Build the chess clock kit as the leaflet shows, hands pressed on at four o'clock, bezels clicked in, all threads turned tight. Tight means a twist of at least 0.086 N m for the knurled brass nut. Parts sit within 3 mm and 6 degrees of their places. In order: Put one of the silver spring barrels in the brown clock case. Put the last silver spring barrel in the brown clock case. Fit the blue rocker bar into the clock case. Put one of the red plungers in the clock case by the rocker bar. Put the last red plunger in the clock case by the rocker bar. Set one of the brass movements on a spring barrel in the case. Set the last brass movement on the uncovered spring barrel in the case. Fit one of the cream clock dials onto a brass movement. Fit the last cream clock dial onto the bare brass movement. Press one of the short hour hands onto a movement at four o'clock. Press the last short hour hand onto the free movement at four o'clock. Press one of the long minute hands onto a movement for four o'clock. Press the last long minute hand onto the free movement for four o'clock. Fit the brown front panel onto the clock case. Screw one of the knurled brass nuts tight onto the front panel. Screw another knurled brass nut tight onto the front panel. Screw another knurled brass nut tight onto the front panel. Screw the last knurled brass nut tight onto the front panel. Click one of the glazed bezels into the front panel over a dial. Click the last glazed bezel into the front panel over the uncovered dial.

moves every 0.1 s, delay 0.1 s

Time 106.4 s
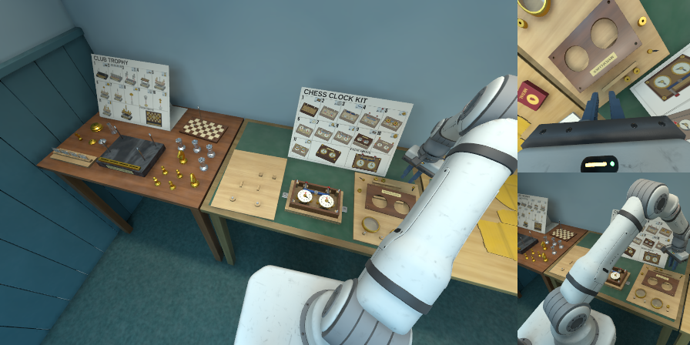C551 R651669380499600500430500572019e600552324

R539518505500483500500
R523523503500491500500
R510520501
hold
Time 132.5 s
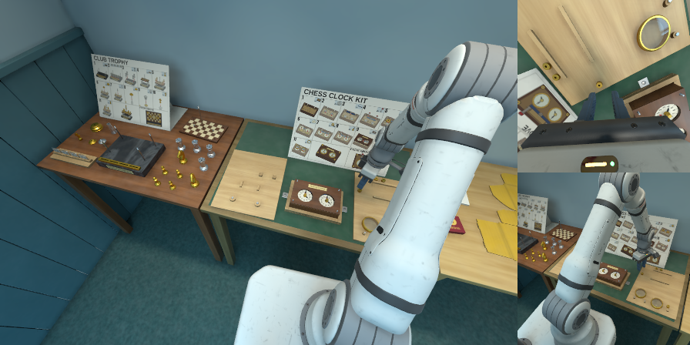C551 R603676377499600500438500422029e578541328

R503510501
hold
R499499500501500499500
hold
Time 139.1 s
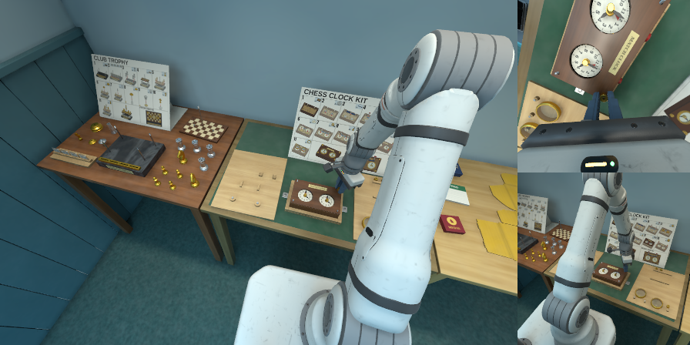C551 R579674372501600500501500600014e565535327

R501500500500557500500
R501500500500557500500
R501500500501556500500
R500500500501556499500
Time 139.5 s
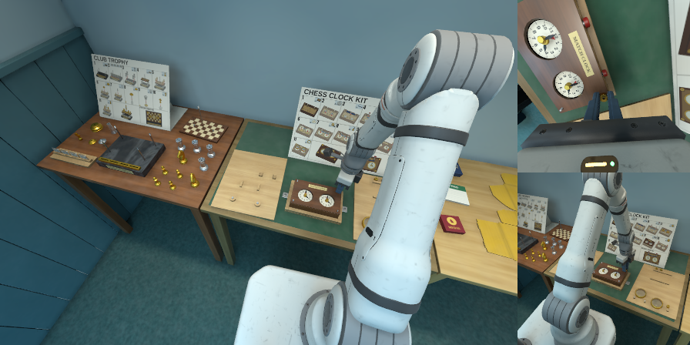C551 R579674372500600499569500573014e565535327

R500500500500557499500
R500500500500557500500
R500500500501544500500
R500500500501521500500
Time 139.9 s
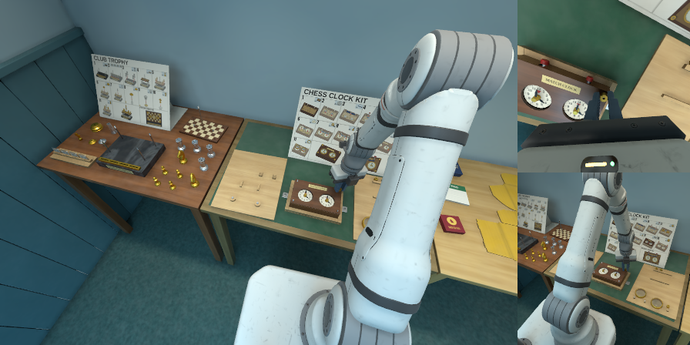C551 R579674372500600500600500494014e565535327

hold
hold
R500500500500500500500
hold
R500500500500500500510
R500500500500500500505
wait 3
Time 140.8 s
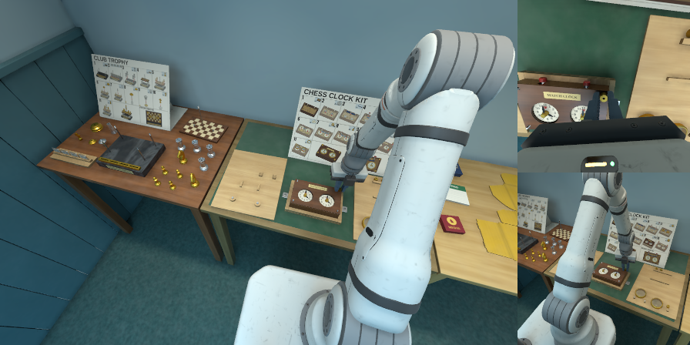C551 R579674372500600500599500489014e565535327

hold
hold
hold
R500499499500488500500
R500499499499465500500
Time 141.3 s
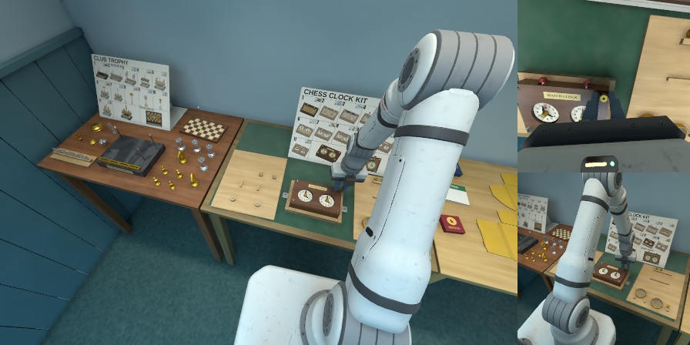C551 R579674372500600500600500496019e565535327

R500498500499449500500
R500499500500444500500
R500499500500444500500
R500500500500444500500
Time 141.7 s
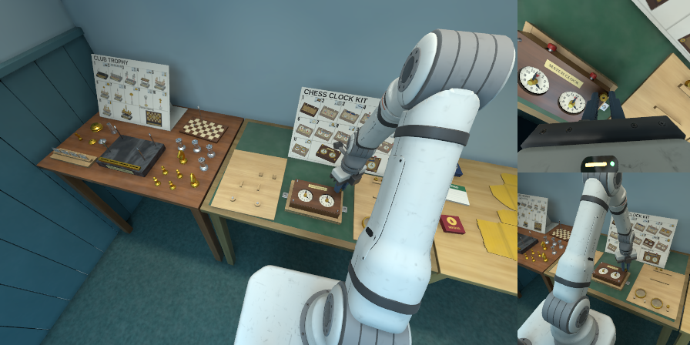C551 R579673372501600500573500568019e565534326

R499500500499443501500
R500500499499443500500
R500500500500443500500
R500500500500443501500
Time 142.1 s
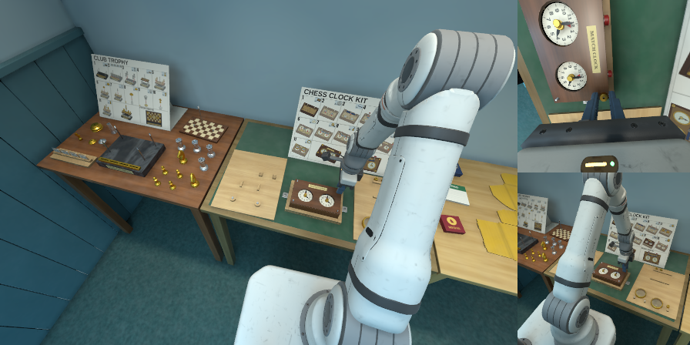C551 R579673372501600500497500600019e565535326

R500500500499444501500
R500499500499444500500
R500499500500443500500
R500500500500443500500
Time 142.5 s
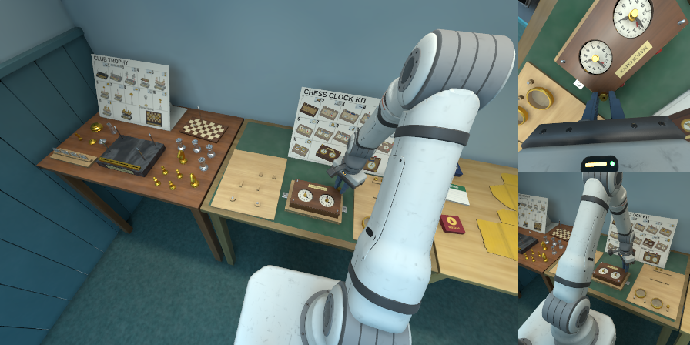C551 R579673372500600499423501564019e565534326

R500500500500444500500
R500500500500444500500
R500500499499443500500
R500500499499443500500
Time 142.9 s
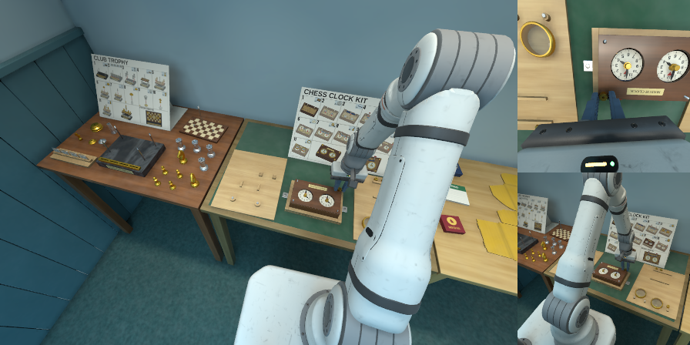C551 R579673372501600499401501486019e565535327

R500500500500444500500
R500499500500444501500
R500499500499443500500
R500500500500443500500
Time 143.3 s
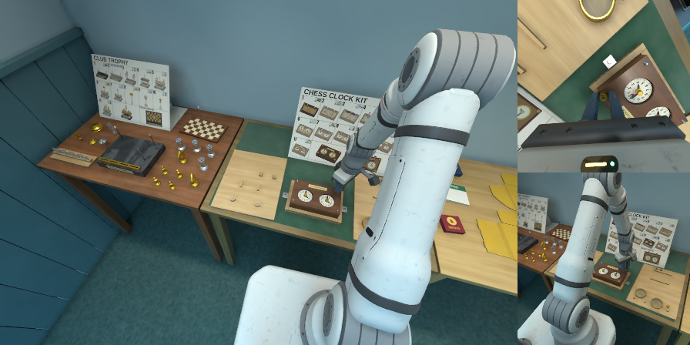C551 R579673372500600499445500417019e565535326

R500500500500443500500
R501500500500444500500
R500500500499444500500
R500500500499443500500
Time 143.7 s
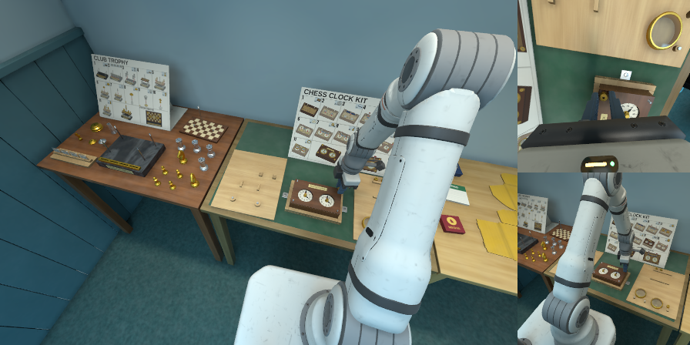C551 R579673372501600500515500401019e565535327

R500500500500443500500
R500499500500444501500
R500499500500456501500
R500500500500478500500
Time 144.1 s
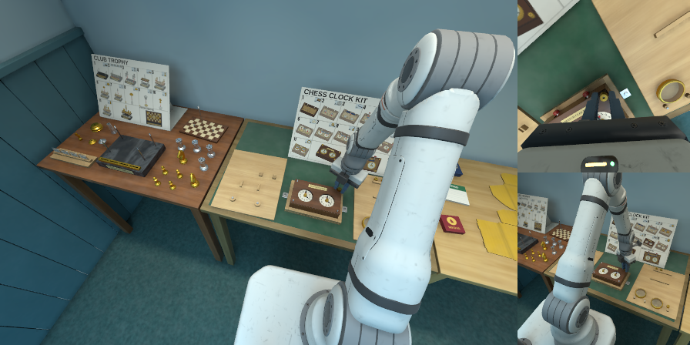C551 R579673372500600499583499444019e565535326

hold
hold
hold
R500500500500500500490
hold
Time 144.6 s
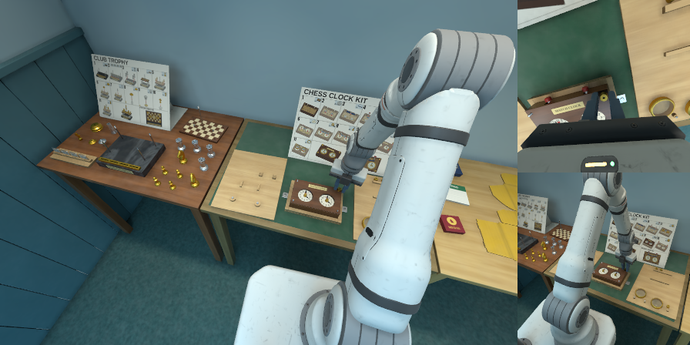C551 R579673372501600500589499454019e565535326

hold
hold
hold
R500499500500500500495
R500500500500513500500
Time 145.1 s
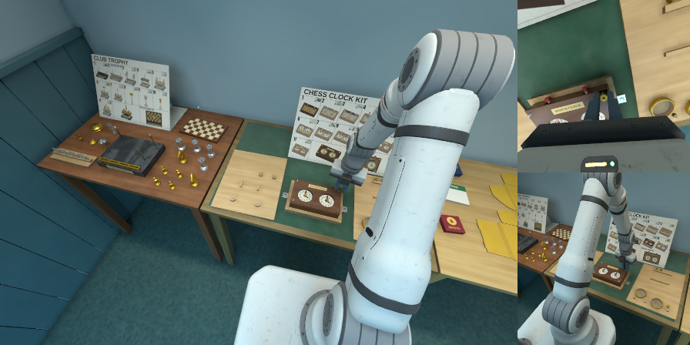C551 R579673372501600500589499454014e565535326

R500500500500535500500
R500500500500551500500
R500500500501556500500
R500500500501556500500
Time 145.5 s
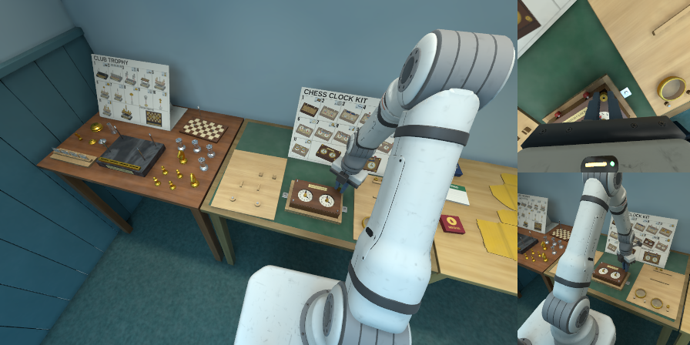C551 R579673372500600500542500409014e565535326

R500500500500556500500
R500500500500556500500
R500500500500556499500
R500500500500557499500
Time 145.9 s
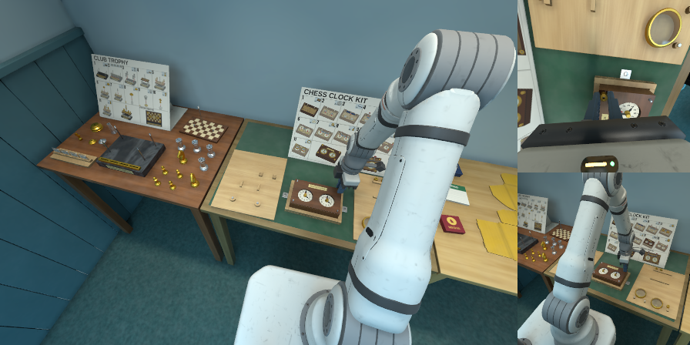C551 R579673372500600500471500404014e565535327

R500500500500557500500
R500500500501556500500
R500500500501556500500
R500500500501557500500
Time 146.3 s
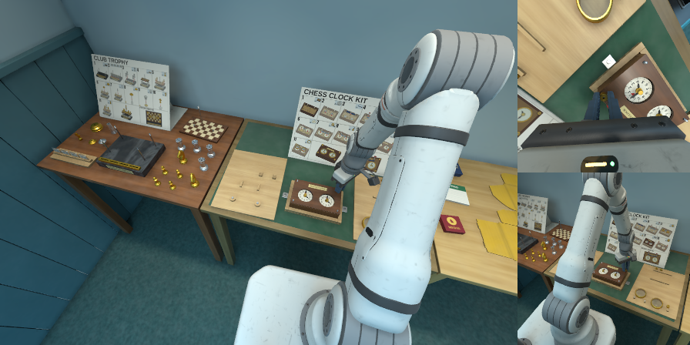C551 R579673372500600499405500468014e565535327

R500500500500557500500
R500500500500556500500
R500500500500556500500
R500500500500557499500
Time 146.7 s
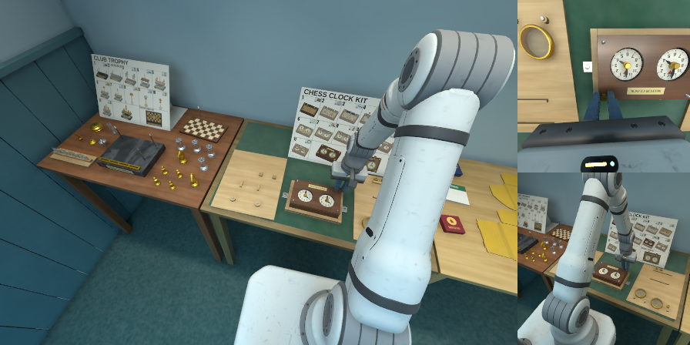C551 R579674372500600499413500549014e565535327

R500500500500557499500
R500500500501556499500
R500500500501556500500
R500500500500556500500
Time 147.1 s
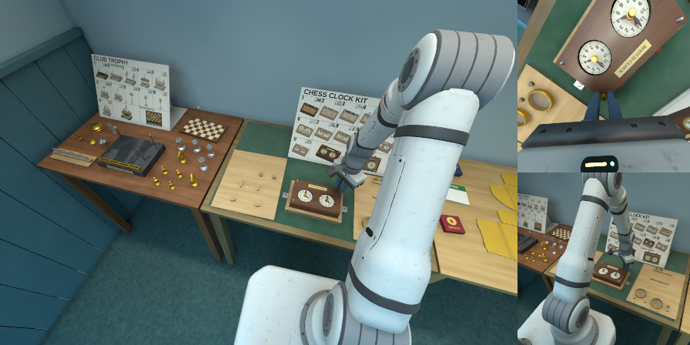C551 R579674372501600500469500595014e565535327

R500500500500556500500
R500500500500557500500
R500500500500557500500
R500500500500556499500
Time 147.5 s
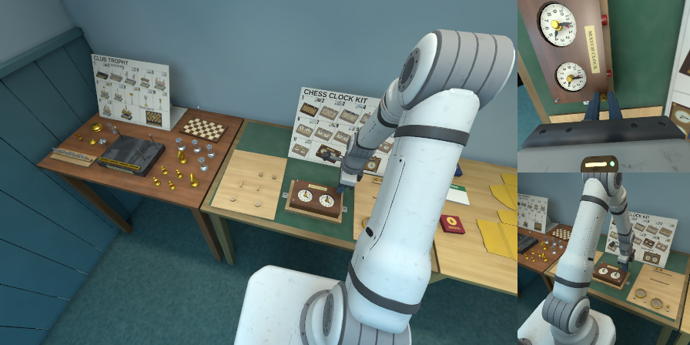C551 R579674372500600499550500586014e565535327

R500500500500556499500
R500500500501556500500
R500500500501557500500
R500500500500544499500
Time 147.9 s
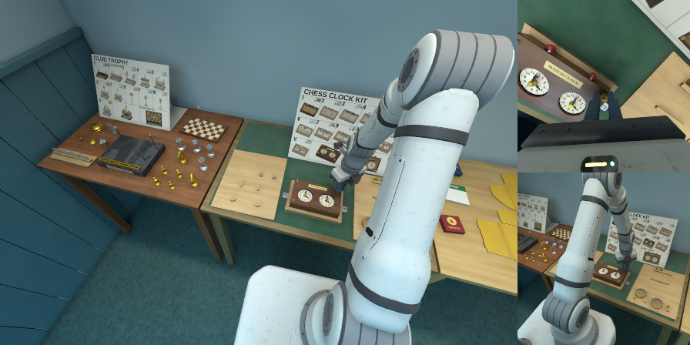C551 R579674372500600500598500521014e565535327

R500500500500521499500
hold
R500500500500501500500
hold
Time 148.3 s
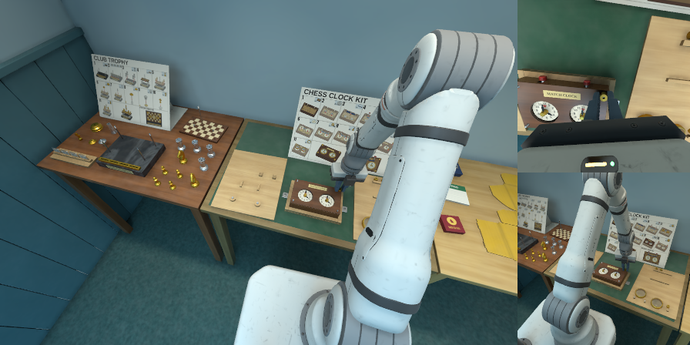C551 R579674372500600499600500491014e565535327

hold
R500500500500500500510
R500500500500500500505
hold
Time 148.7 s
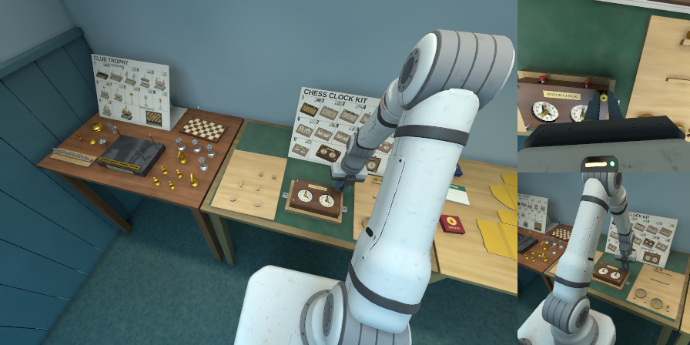C551 R579674372500600499600500490022e565535327

hold
R500500499500487500500
R500499499500465500500
R500499500500449500500
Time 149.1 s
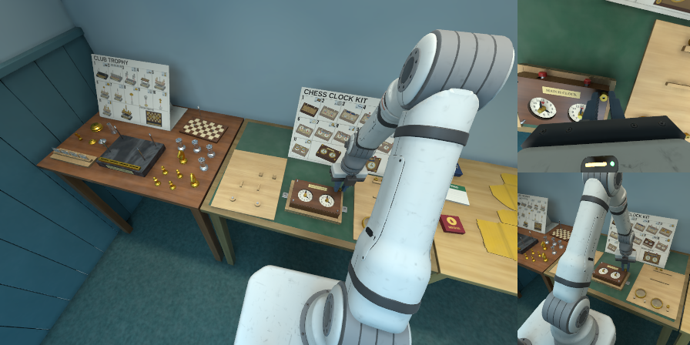C551 R579674372500600500599500514019e565535326

R500499500500444500500
R500500500500443500500
R500500500499444500500
R500500500499444500500
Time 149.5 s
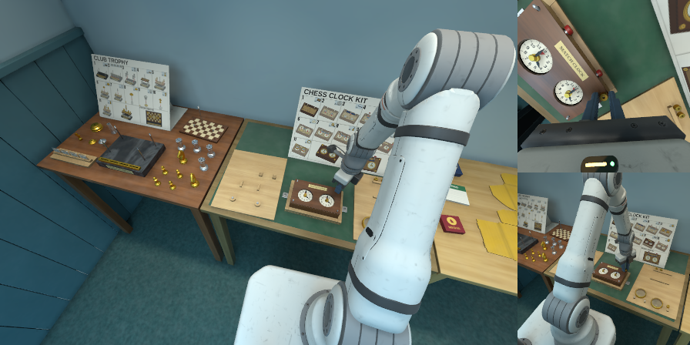C551 R579674372501600499547500588019e565535327

R500500500499443501500
R500500500500443501500
R500500500500444500500
R500499500500444500500
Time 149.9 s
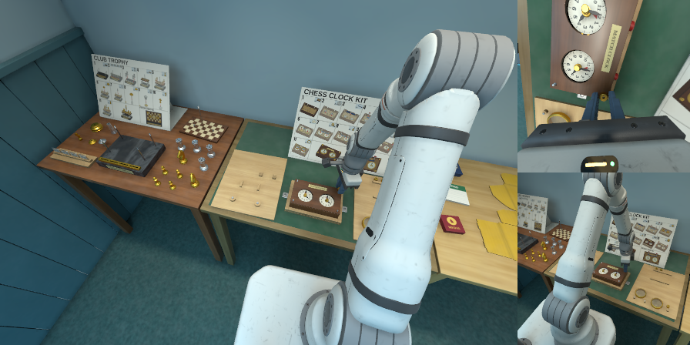C551 R579674372500600500475500597019e565535327

R500499500499443500500
R500500499499443500500
R500500500500444500500
R500500500500444500500
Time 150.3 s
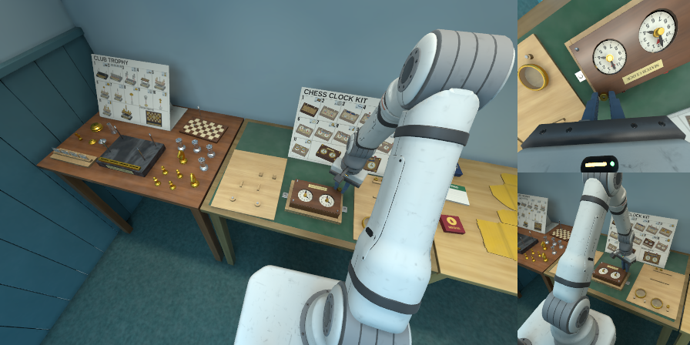C551 R579674372501600500411501546019e565535326

R500500500499444500500
R500500500499443500500
R500500500500443501500
R500499499500444501500
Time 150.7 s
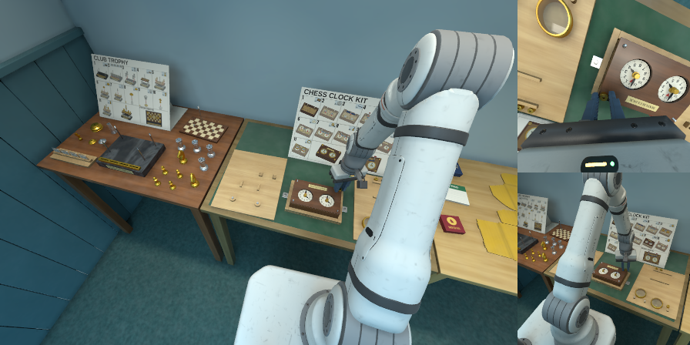C551 R579674372500600500411500454019e565535327

R500499499500444500500
R500500500500444500500
R500500500499443500500
R500500500499443500500
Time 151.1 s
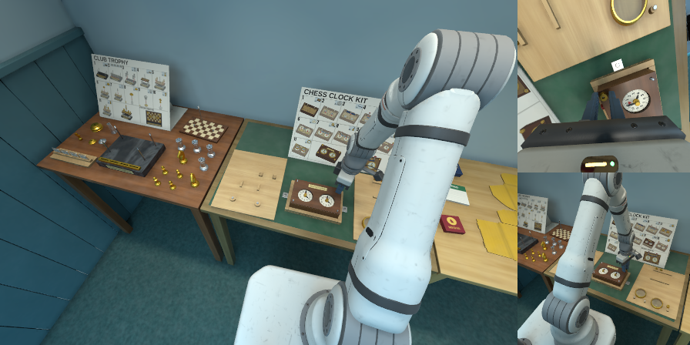C551 R579673372500600499465499406019e565535327

R500500500500444500500
R500500500500444500500
R500500500500443500500
R500500500500443500500
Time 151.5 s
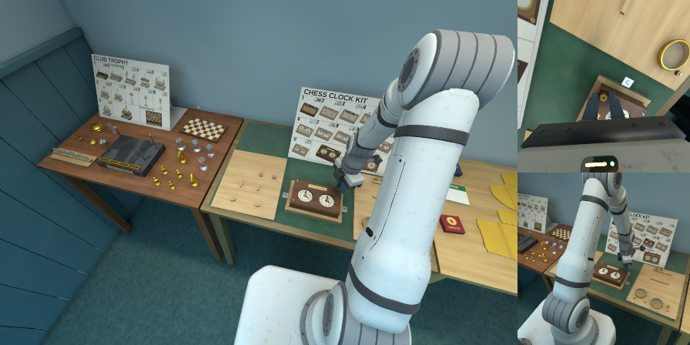C551 R579674372501600500556499417019e565535327

R500499500500444500500
R500499500500456501500
R500500500500478501500
hold
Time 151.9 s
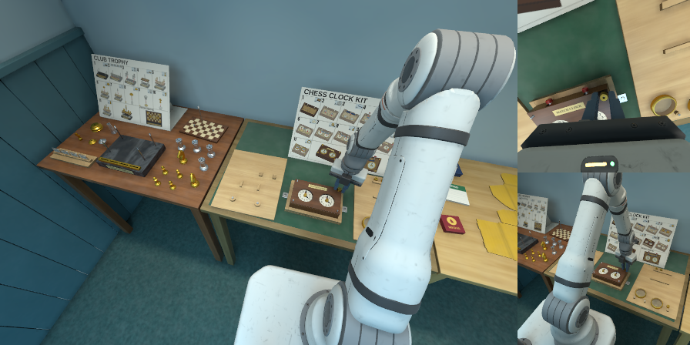C551 R579674372500600500589500455019e565535326

hold
hold
R500500500500501500490
hold
hold
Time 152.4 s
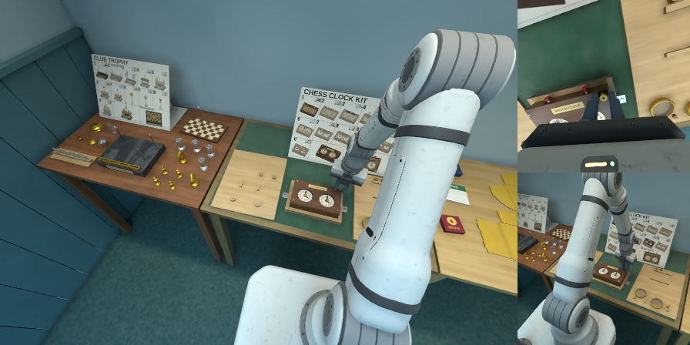C551 R579674372500600500589500454019e565535327

hold
hold
hold
R500500499500512499500
R500500499500535499500
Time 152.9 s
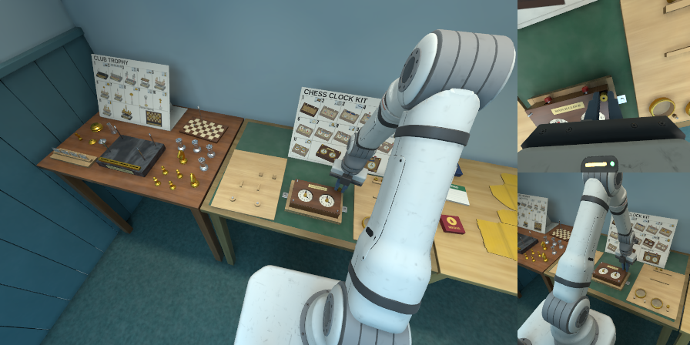C551 R579674372500600500588500452014e565535326

R500500499500551500500
R500500500500556500500
R500500500500556500500
R499500500500556500500
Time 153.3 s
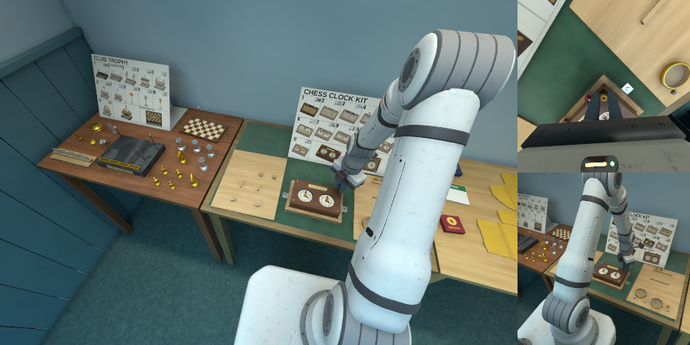C551 R579674372500600500523500403014e565535327

R499500500500557500500
R500500500500557500500
R500500500500557500500
R500500500500557499500
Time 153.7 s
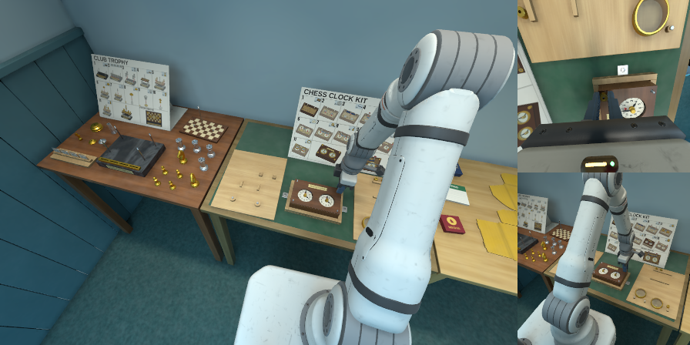C551 R579674372500600499451499413014e565535327

R500500500500556499500
R500500500501556500500
R500500500501557500500
R500500500500557500500
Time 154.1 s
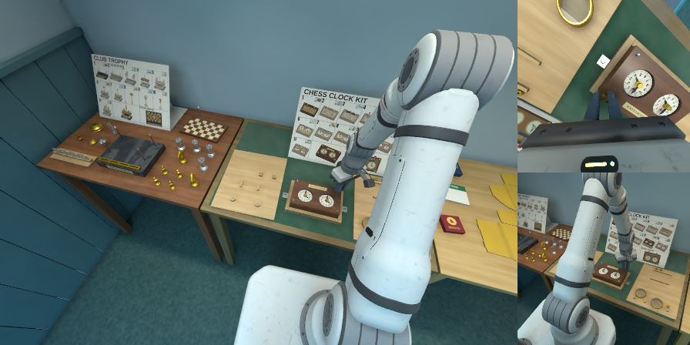C551 R579674372500600500402500478014e565535327

R500500500500557499500
R500500500500557499500
R500500500501556500500
R500500500501556500500
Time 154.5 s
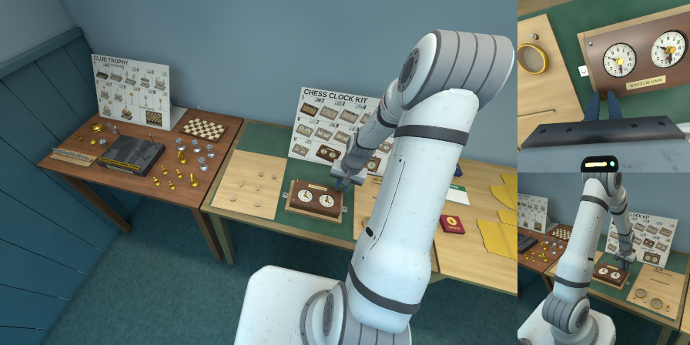C551 R579674372500600499426500567014e565535327

R500500500500557500500
R500500500500557500500
R501500500500557499500
R501500500500557499500
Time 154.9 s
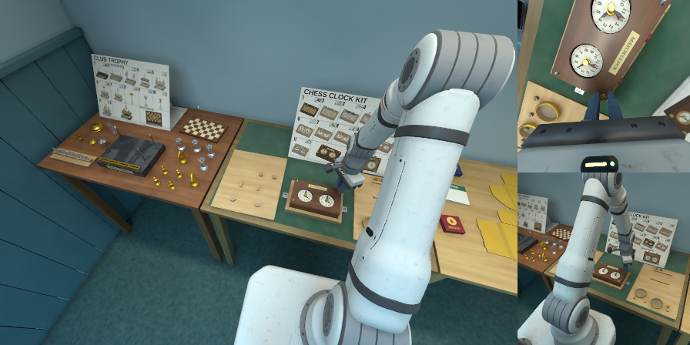C551 R579674372500600500491500600014e565535327

R500500500500556499500
R500500500500556500500
R500500500501557500500
R500500500501557500500
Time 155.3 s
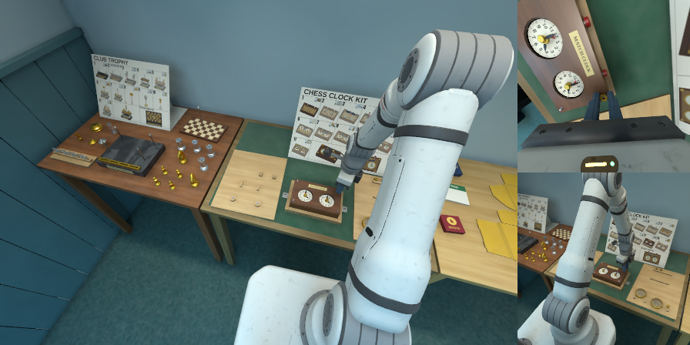C551 R579674372500600500575500566014e565535327

R500500500500557499500
R500500500500557499500
R500500500500544500500
R500500500501521500500
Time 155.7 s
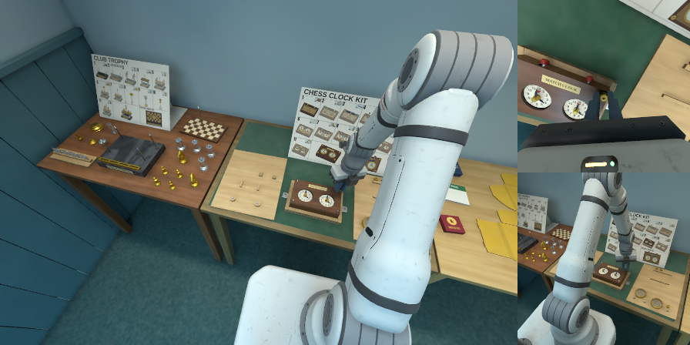C551 R579674372500600499600500499014e565535327

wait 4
R500501500
hold
hold
R500501500500500500510
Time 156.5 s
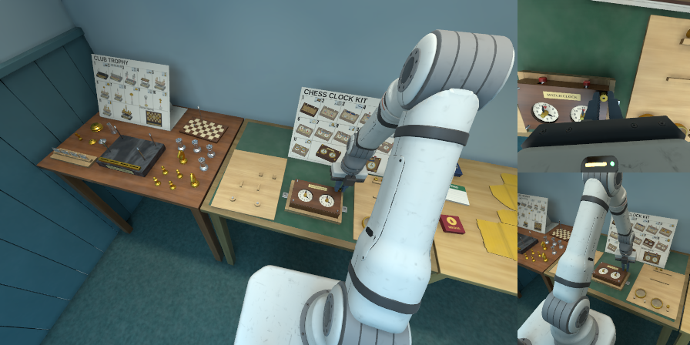C551 R579674372500600500599500489014e565535327

R500501500500500500505
hold
hold
R500499500500488500500
